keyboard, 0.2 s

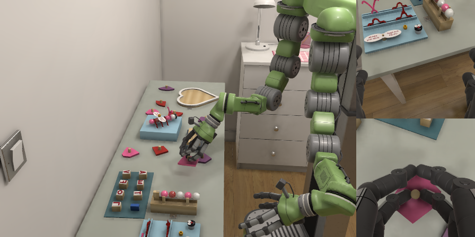R 27 811 1287, -60 76 -22, -34 1 94, 0, tips 18 -5 146, 18 8 146, -18 12 147, -18 -13 147. L 212 760 878, -78 52 36, 43 3 90, 126, tips 18 74 147, 18 -74 147, -18 -74 147, -18 74 147. Base. Camera 899, 0 45 89, 100 1 0

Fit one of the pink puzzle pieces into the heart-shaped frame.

R> d5 r7 w45 q4
